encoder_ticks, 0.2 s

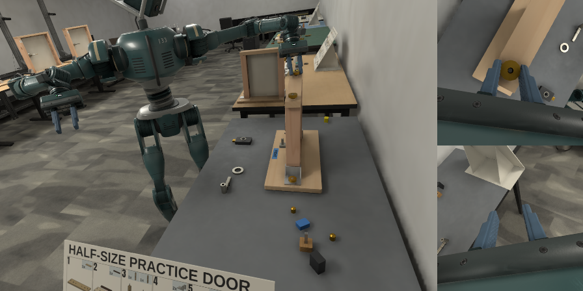R joints 66 76 -60 124 50 -59 50, 525 -310 1116, 81 7 -58, 9 -100 0, 38. L joints 80 106 -75 99 105 -66 -22, 384 552 1082, 48 -14 -86, -26 -97 1, 29. Torso joints 447. Base. Camera 1360 -28 1378, -86 18 -48, 28 95 -14
2800,2916,1360,3462,2616,1381,2613,38,2954,3249,1193,3180,3246,1293,1794,29,447,0,0,2048

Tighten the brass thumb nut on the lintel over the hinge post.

2800,2916,1360,3463,2615,1381,2614,38,2966,3180,1194,3030,3365,1159,1434,19,447,0,0,2048
